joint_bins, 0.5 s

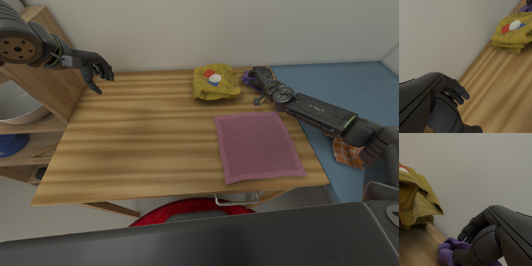R joints 51 57 -71 88 -45 -20 118, 670 -289 821, 72 14 -68, 67 13 73, 12, tips 13 25 104, 17 50 105, 3 50 105, -11 47 103, -23 52 92. L joints 127 64 -118 119 83 -58 41, 499 226 972, 0 0 -100, -95 30 0, 44, tips 12 -11 104, 18 -68 106, 3 -68 105, -10 -68 102, -23 -70 92. Torso joints 604. Base. Head -6 57. Camera 123 -7 1265, 54 -5 -84, -10 -100 0

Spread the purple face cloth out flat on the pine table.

126 127 129 126 125 129 129 0 128 134 128 128 122 128 128 122 128 128 122 128 127 122 128 128 128 128 128 128 128 128 140 128 128 128 128 128 128 128 128 128 128 128 128 128 128 128 128 128 128 128 128 128
